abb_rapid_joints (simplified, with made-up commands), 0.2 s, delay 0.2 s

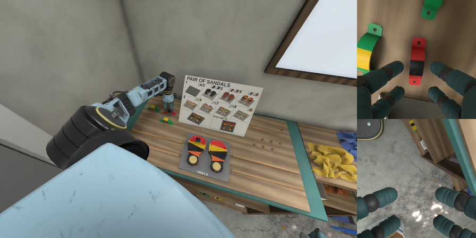R joints -15 73 -18 128 47 -69 46, 342 -312 961, 18 0 -98, 98 -1 18, 38, tips 19 -27 111, 19 27 111, -19 27 111, -19 -26 111. L joints 25 50 -21 62 54 -82 -146, 464 509 925, 0 0 -100, 73 68 0, 31, tips 18 24 131, 19 -23 131, -19 -23 131, -19 23 131. Torso joints 872. Base. Head 46 53. Camera 105 53 1564, 42 43 -80, 71 -70 0
T_ROB_R: MoveAbsJ [-15.2,72.8,-18.0,128.4,47.5,-68.5,46.1], v10, fine, tool0;
T_ROB_R: g_MoveTo 37.6;
T_ROB_R: Set_thumb [18.7,-26.9,111.2];
T_ROB_R: Set_index [18.6,26.9,111.2];
T_ROB_R: Set_middle [-18.6,26.7,111.3];
T_ROB_R: Set_ring [-18.6,-26.4,110.7];
T_ROB_L: MoveAbsJ [25.1,50.2,-21.3,62.3,54.0,-81.9,-145.7], v10, fine, tool0;
T_ROB_L: g_MoveTo 30.7;
T_ROB_L: Set_thumb [18.5,23.6,130.9];
T_ROB_L: Set_index [18.6,-23.3,130.9];
T_ROB_L: Set_middle [-18.6,-23.4,131.1];
T_ROB_L: Set_ring [-18.6,23.3,131.1];
Set_torso [872.2];
Set_base [0.0,0.0,0.0];
Set_head [45.6,53.1];

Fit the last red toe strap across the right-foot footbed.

T_ROB_R: Set_thumb [18.7,-26.3,111.0];
T_ROB_R: Set_index [18.6,27.7,111.7];
T_ROB_R: Set_middle [-18.6,26.7,111.1];
T_ROB_R: Set_ring [-18.6,-26.4,110.8];
T_ROB_L: MoveAbsJ [26.2,47.3,-23.2,55.9,53.4,-77.2,-153.3], v150, fine, tool0;
T_ROB_L: g_MoveTo 30.6;
T_ROB_L: Set_index [18.6,-22.9,130.8];
T_ROB_L: Set_middle [-18.6,-23.0,131.0];
Set_base [0.0,0.3,0.0];
